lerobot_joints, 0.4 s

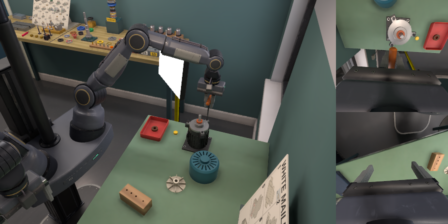R joints 2 -6 -1 117 -22 69 5, 318 -289 1081, 0 0 -100, 0 100 0, 110. L joints 12 34 -22 63 -5 75 72, 511 477 1042, 0 -1 -100, -98 -18 0, 16. Torso joints 548. Camera 841 -414 1751, -41 66 -63, 85 52 0
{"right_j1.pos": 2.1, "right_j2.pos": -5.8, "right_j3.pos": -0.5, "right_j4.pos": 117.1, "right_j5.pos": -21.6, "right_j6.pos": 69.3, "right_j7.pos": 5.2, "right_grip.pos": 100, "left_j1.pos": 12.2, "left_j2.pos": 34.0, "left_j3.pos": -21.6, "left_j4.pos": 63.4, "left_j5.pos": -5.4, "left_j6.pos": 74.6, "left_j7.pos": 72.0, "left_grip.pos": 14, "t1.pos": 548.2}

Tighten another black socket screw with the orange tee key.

{"right_j1.pos": 2.0, "right_j2.pos": -5.9, "right_j3.pos": -0.5, "right_j4.pos": 116.9, "right_j5.pos": -21.5, "right_j6.pos": 69.5, "right_j7.pos": 5.2, "right_grip.pos": 100, "left_j1.pos": 6.9, "left_j2.pos": 35.4, "left_j3.pos": -31.4, "left_j4.pos": 63.3, "left_j5.pos": 0.5, "left_j6.pos": 74.6, "left_j7.pos": 124.3, "left_grip.pos": 0, "t1.pos": 546.9}
